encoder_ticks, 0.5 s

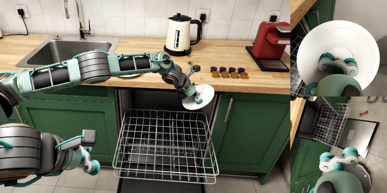R joints 130 40 89 118 57 -21 156, 473 -63 959, 32 56 -76, 55 -77 -33, 40. L joints 111 -5 -54 58 -40 -1 -143, 804 423 784, 70 12 -71, 17 -98 0, 0. Torso joints 564. Camera 620 -362 1359, -6 80 -59, 100 8 0
3532,2503,3055,3387,2695,1814,3828,40,3310,1996,1433,2709,1588,2037,421,0,564

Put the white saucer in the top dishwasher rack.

3532,2503,3056,3388,2695,1814,3828,40,3295,1982,1438,2701,1605,2059,418,0,564
